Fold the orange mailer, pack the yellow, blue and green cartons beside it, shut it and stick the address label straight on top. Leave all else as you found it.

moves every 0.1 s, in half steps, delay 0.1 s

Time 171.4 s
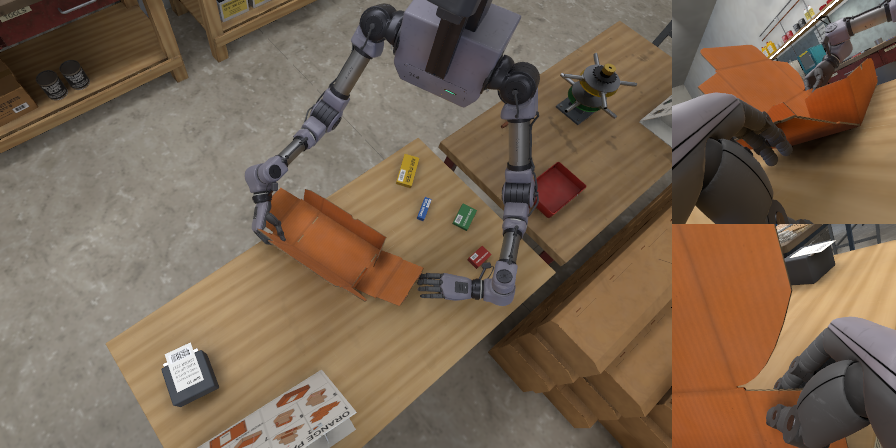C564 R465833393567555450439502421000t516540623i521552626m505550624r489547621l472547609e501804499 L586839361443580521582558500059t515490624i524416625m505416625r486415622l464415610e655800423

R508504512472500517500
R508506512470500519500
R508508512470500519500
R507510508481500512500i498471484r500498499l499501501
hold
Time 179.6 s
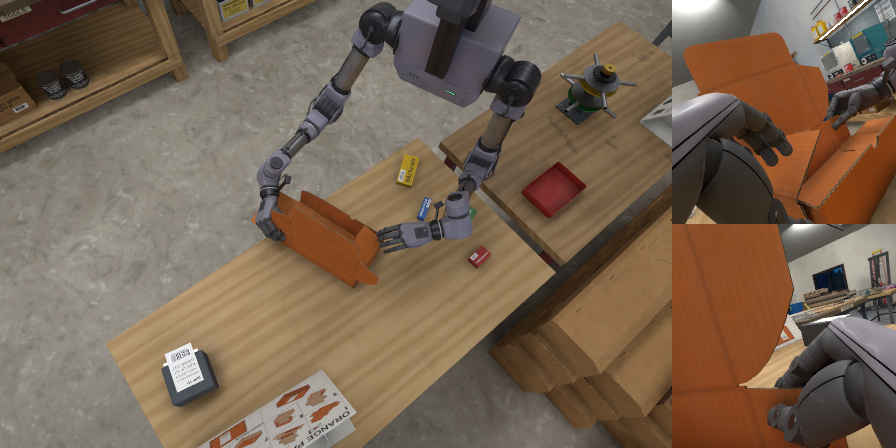C564 R466832397555548431443461428000t515540623i521553626m505550625r489547621l472546609e502809511 L551819392437578506576559527059t515490625i524416626m505416626r486415621l464415610e635818463

R504510499507500496500
R501510498514500492500
hold
R504510499
R504510501502500499500
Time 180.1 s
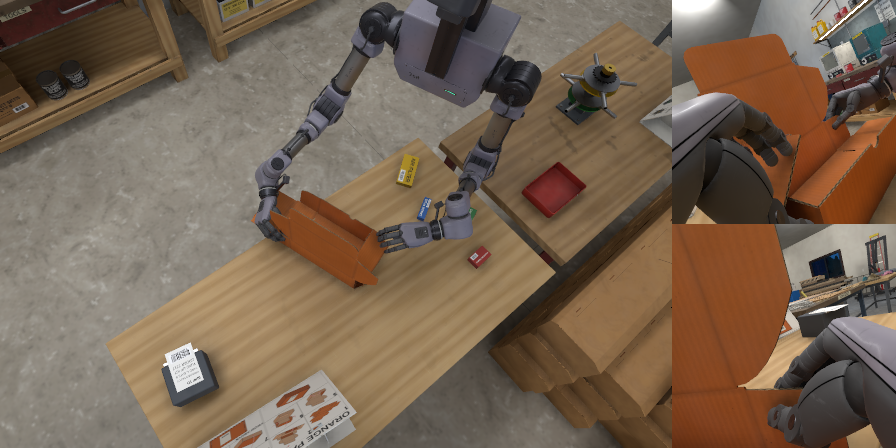C564 R466832396557549434442468426000t515540623i521553626m505550625r489548622l472547609e502809510 L551819392437578506576559527059t515490625i524416626m505416626r486415621l464415610e635818463

Li500500499
hold
R504510501502500499500
R504510499507500496500
R501510498510500493500
R501510498509500495500
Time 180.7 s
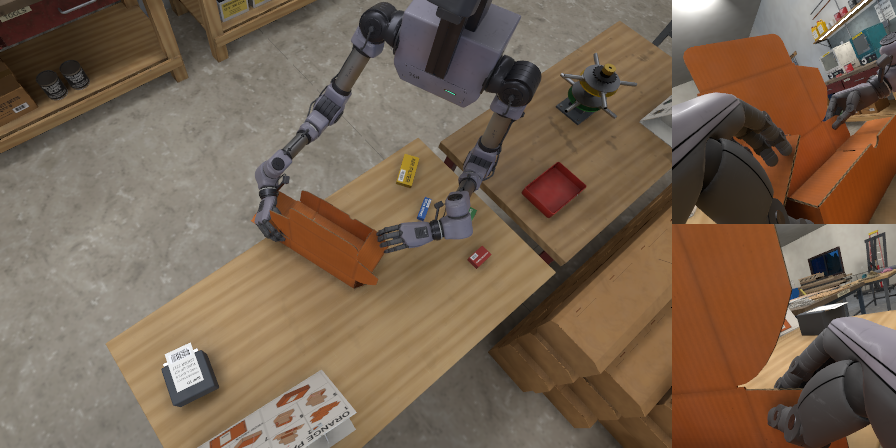C564 R466832396557550435441470425000t515540623i521553626m505551625r489548622l472547609e503809510 L551819392437578506576559527059t515490625i524416625m505416626r486415621l464415610e635818463

hold
Rt500532482l500498499
Li500500501
L499502504
L488506514501498498500
L474510525503496497500
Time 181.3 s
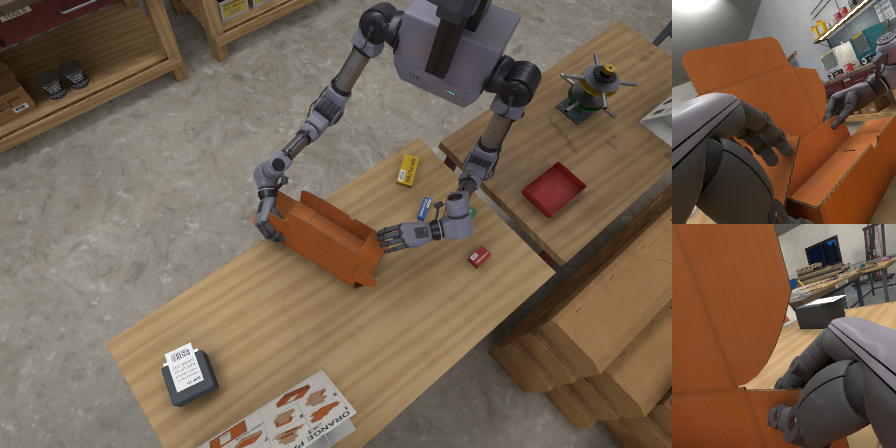C564 R466832396558551437440473424000t515540623i521553626m505550625r489548622l472547609e502808509 L551820393438578505576559527059t515490625i524416626m505416626r486415621l464415610e633818465

L467512529505498496500
L467512522503502497500
L475514506498506501500
L479518492495508504500m500499500
L483520486491510505500
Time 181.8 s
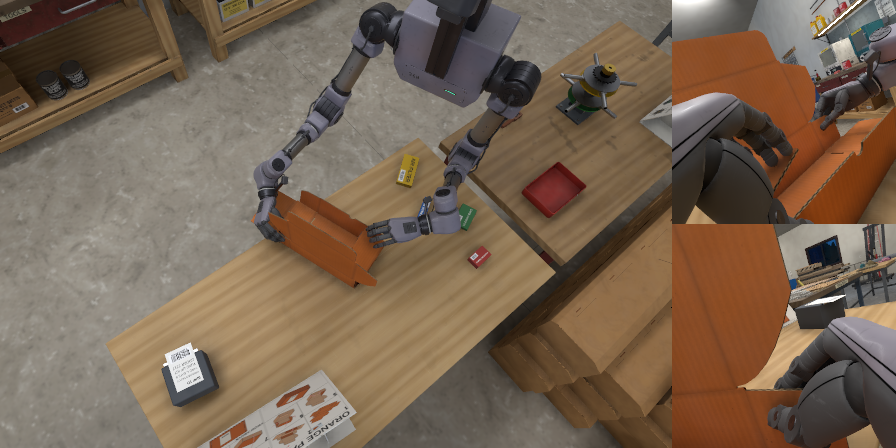C564 R466832396558551437441473424000t515540623i521552626m505550625r489548622l472547609e503808509 L543822397439579507577558528059t515490625i524416626m505416625r486415621l464415610e623818470

L485518486491510505500
L488522489494510500500
L489526493494508493500
L493528496495506489500
Rt501532483m500494497 L495526497497502484500
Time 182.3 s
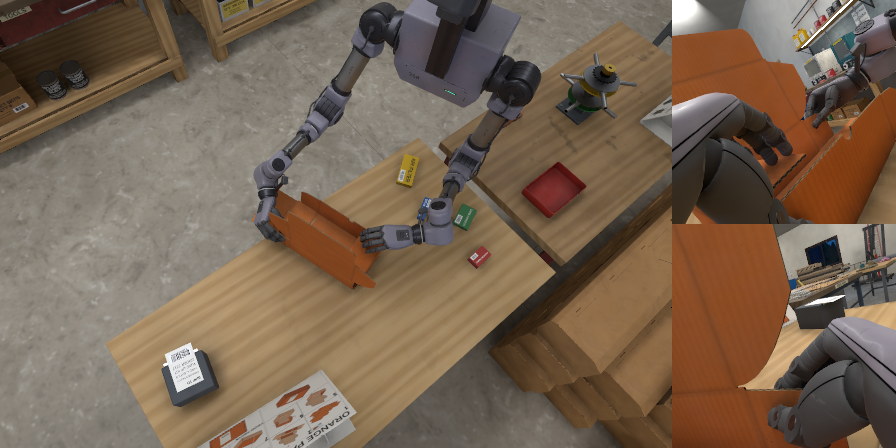C564 R466832396558551437440473424000t515540623i521552626m505550625r489548622l472547609e503808509 L539829394440579507579559516061t516491625i524416626m505415625r486415621l464415610e620817464

L499516498t499499500
L502508499501500496500
hold
hold
Lt499509500
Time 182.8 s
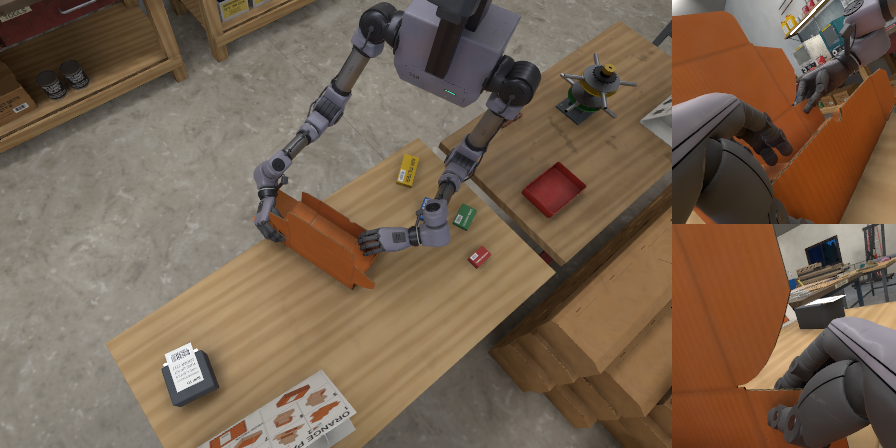C564 R466832396558551437440473424000t515540623i521552626m505550625r489548622l472547609e503808509 L538832393444583507583554515060t515491625i524416626m505415625r486415621l464415609e619817464

Lt498518499
L501502502t497523497
Lt497522495r500499500
Lt498518494r500499500
Lr500501500
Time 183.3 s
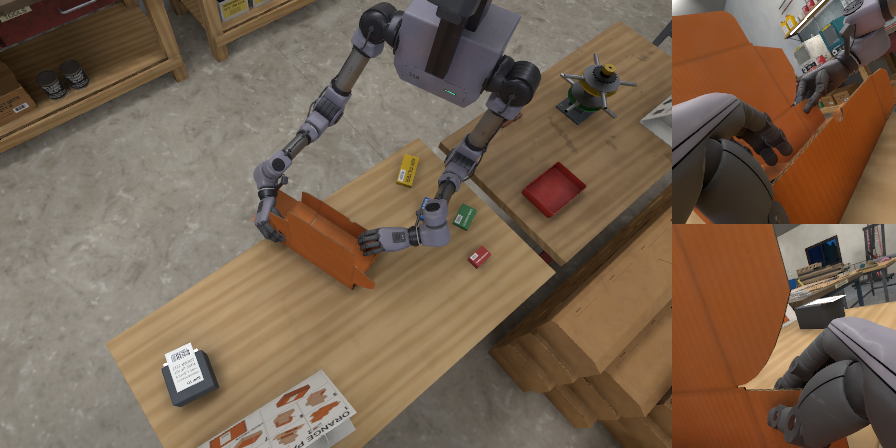C564 R466832396558551437440473424000t515540623i521552626m505550625r489548622l472547609e503808509 L538832393445583507583554515088t512518620i524416626m505415625r486414621l464415609e618817464

Lr500501500
hold
hold
L503500495502514493500
L501498489504530486500
L501496483504534484500
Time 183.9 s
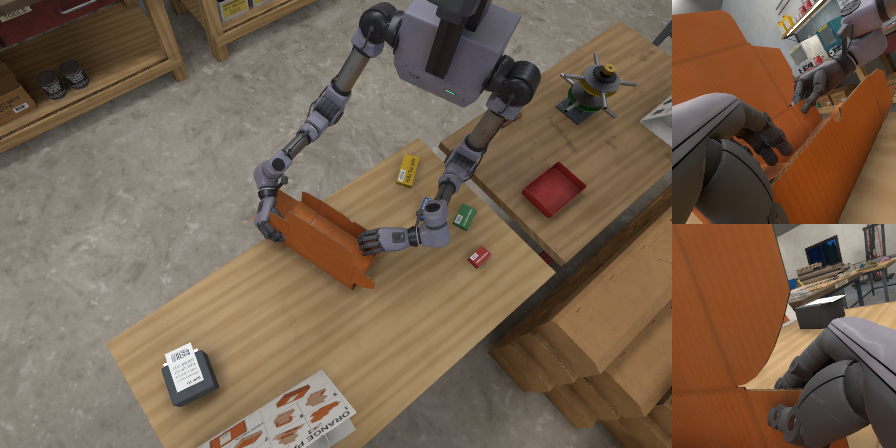C564 R466832396558551437440473424000t515540623i521552626m505551625r489548622l472547609e503808509 L539832393448585511585551509093t511523618i524416626m505415625r486414621l464415609e617815457

L500496485504534484500
L502496487504534484500
L500496487504534484500
L501496489504534484500
L501496489506534484500
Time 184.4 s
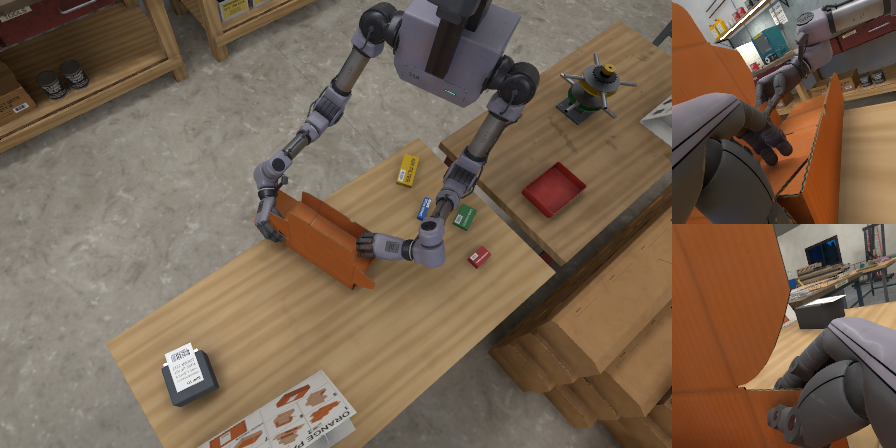C564 R466832396558551437440473424000t515540623i521552626m505550625r489548622l472547609e503808509 L539831390467590528590539481093t511523618i524416626m505415625r486414621l464415610e610808438

L500496487504534484500
Rt502532483l501497499 L499496490502532487500
L501498496503518491500
hold
hold
